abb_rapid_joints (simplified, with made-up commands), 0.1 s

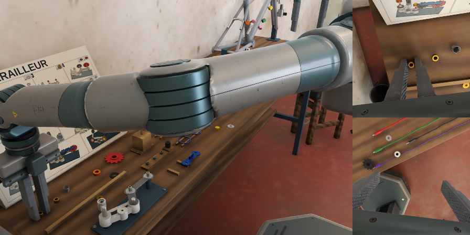R joints 112 95 -83 130 -72 113 -107, 326 -500 1009, 0 0 -100, -56 -83 0, 128. L joints 95 71 -110 67 98 -76 -6, 562 701 794, 0 0 -100, 0 -100 0, 16. Torso joints 609. Base. Camera -7 1002 1323, 49 -74 -46, -83 -55 0
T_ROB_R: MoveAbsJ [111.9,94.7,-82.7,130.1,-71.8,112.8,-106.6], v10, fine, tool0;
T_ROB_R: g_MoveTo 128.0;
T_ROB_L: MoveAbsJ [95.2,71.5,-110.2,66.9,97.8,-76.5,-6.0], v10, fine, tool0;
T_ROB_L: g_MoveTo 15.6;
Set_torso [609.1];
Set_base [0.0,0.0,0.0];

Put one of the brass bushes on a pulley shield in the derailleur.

T_ROB_L: MoveAbsJ [95.2,71.5,-110.2,66.8,97.8,-76.6,-6.0], v10, fine, tool0;
T_ROB_L: g_MoveTo 8.6;
